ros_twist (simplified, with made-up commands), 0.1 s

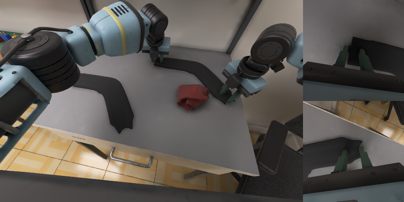R 537 -251 134, 3 1 -100, -89 -45 -4, 31. L 732 23 136, 36 -7 -93, -10 -99 3, 30. Base. Head 5 55. Camera 231 6 504, 57 5 -82, 9 -100 0

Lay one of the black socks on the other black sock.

right_twist: {linear: {x: -0.001, y: -0.001, z: -0.006}, angular: {x: 0.00, y: 0.00, z: 0.00}}
right_gripper: {position: 0.021}
left_twist: {linear: {x: 0.007, y: -0.009, z: -0.008}, angular: {x: 0.00, y: 0.00, z: 0.00}}
left_gripper: {position: 0.024}
cmd_vel: {linear: {x: 0.000, y: 0.000}, angular: {z: 0.00}}
head: {pan: 0.00, tilt: 0.00}
